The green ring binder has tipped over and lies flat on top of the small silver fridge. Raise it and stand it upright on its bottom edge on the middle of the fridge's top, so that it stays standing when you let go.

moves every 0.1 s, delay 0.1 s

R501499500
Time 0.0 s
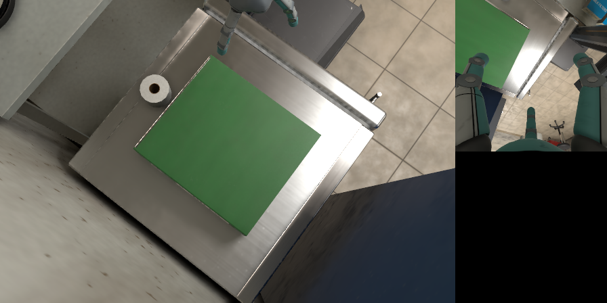C581 R504685347500600500560500580142t500418647i571541647m429541647e542611415

R499500497500498501500
R496501493499494502500
R491503485498489505500
R486504477496483507500
R480506466496476510500
R474508457496470513500
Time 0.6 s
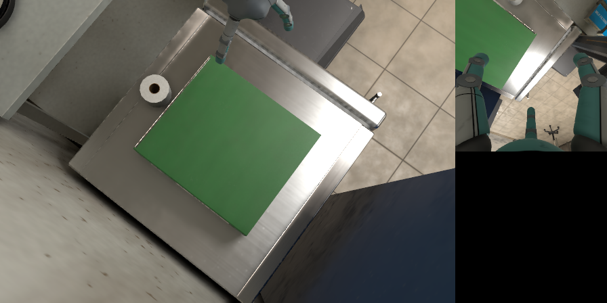C581 R501686343496600498550504586142t500418647i571541647m429541647e541613412

R469511450496466516500
R466513446497463519500
R466514445499463520500
R465515444500463521500
R465517444502463522500
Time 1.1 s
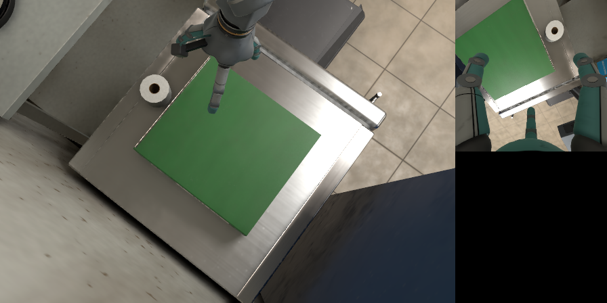C581 R487691322477596487501514599142t500418647i571541647m429541647e537621400

R465518444503464524500
R466519444505465525500
R466521444506465526500
R466523445508466527500
R466525446510466528500
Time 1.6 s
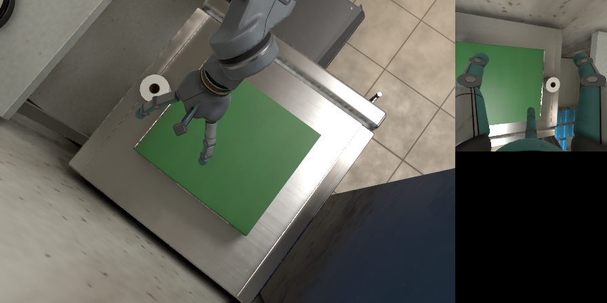C581 R472699297456586474448499585142t500418647i571541647m429541647e532635384

R468526448512468529500
R469527450513470529500
R473526456513474528500
R477524464512478525500
R483518473509483520500
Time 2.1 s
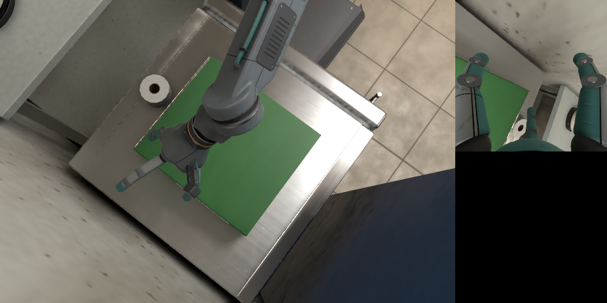C581 R458710275439570464424460551142t500418647i571541647m429541647e528659370

R488513481507488515500
R493508489504492509500
R497504495502496505500
R499500498
R500498500
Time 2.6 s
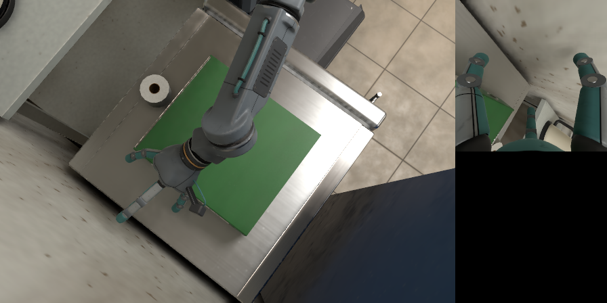C581 R452716266432561459427440532142t500418647i571541647m429541647e526673365

hold
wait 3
R501498501
R501497501
hold
hold
